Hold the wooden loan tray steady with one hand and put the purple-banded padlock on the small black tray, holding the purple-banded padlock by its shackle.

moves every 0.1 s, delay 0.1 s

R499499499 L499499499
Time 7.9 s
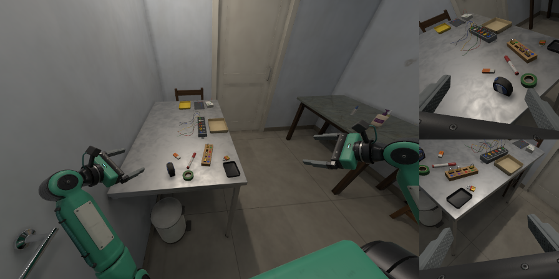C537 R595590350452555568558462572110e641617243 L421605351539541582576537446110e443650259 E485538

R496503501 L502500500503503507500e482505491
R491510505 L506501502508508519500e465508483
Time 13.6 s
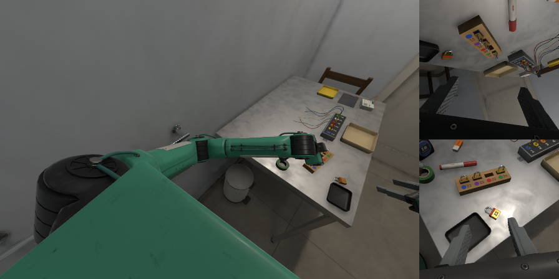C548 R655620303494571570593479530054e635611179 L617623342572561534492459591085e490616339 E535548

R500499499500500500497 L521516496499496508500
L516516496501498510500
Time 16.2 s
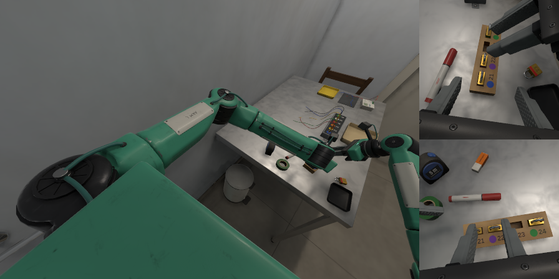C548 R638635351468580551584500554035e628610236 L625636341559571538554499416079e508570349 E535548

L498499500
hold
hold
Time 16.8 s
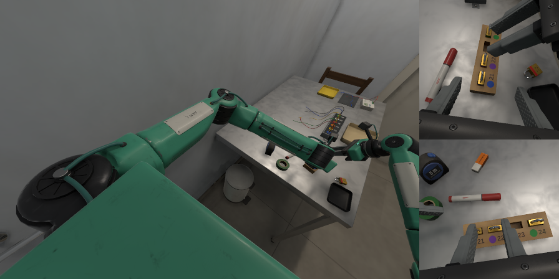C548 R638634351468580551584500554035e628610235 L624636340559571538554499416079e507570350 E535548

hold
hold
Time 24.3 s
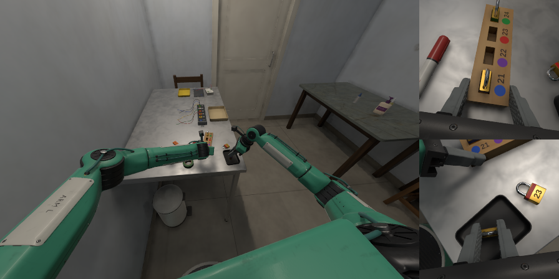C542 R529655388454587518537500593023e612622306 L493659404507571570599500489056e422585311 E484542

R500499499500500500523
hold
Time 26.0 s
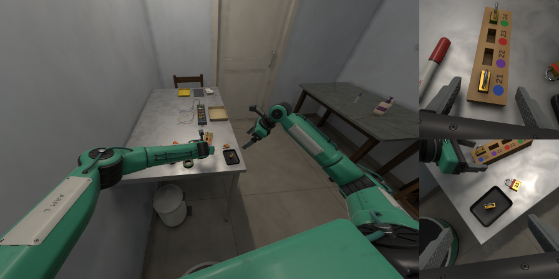C542 R545622382454587518537500593110e625608305 L493655402507571570599501489081e418581311 E484542

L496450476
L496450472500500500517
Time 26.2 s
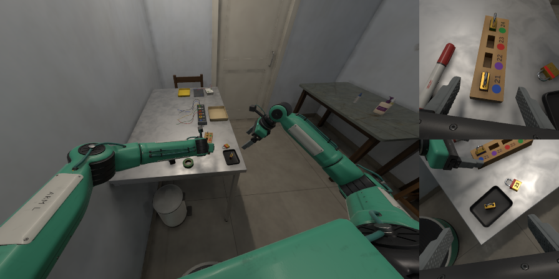C542 R545622382454587518537500593110e625608305 L492645398507571570599500489096e413574311 E484542

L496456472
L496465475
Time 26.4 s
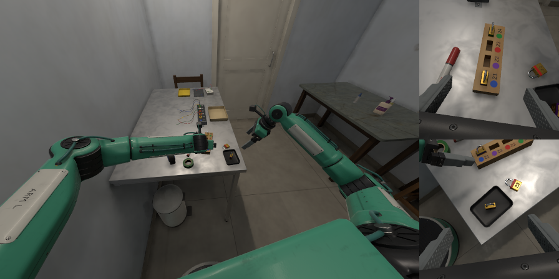C542 R545622382454587518537500593110e625608305 L491634393507571570599500489110e408568310 E484542

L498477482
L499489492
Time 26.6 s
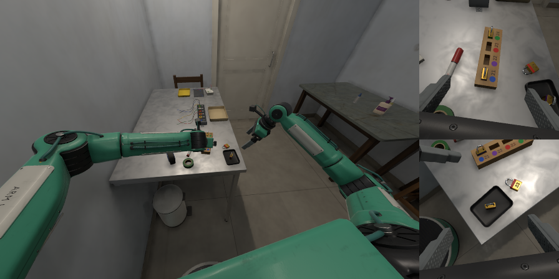C542 R545622382454587518537500593110e625608305 L491628388507571570599500489110e406565310 E484542

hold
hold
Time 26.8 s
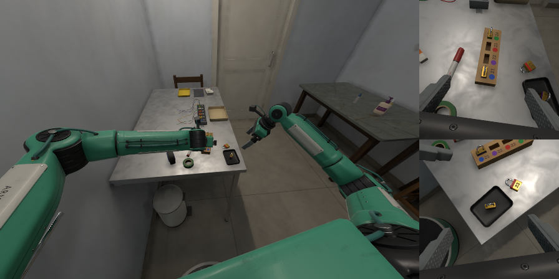C542 R545622382454587518537500593110e625608305 L491626387507571570599500489110e405564310 E484542

hold
L499499498
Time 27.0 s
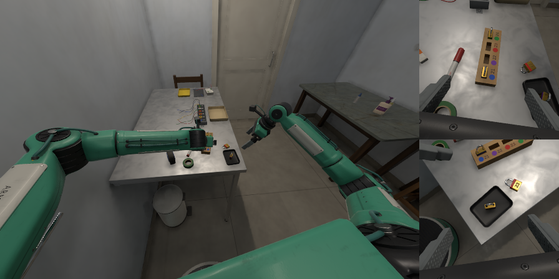C542 R545622382454587518537500593110e625608305 L491627387507571570599500489110e405564309 E484542

hold
hold
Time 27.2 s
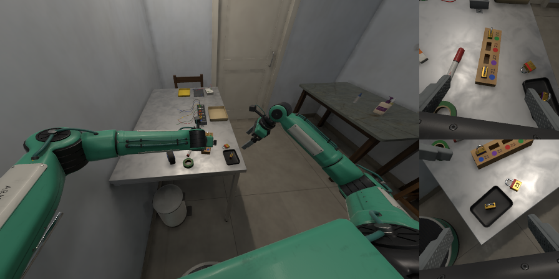C542 R545622382454587518537500593110e625608305 L491627387507571570599500489110e405564309 E484542

hold
hold
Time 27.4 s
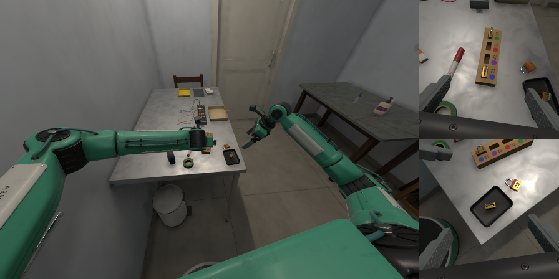C542 R545622382454587518537500593110e625608305 L491627387507571570599500489110e405564309 E484542

hold
hold
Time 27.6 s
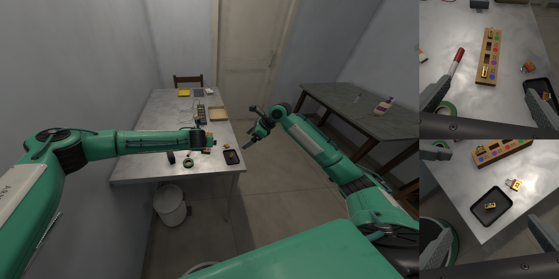C542 R545622382454587518537500593110e625608305 L491627387507571570599500489110e405564309 E484542

done
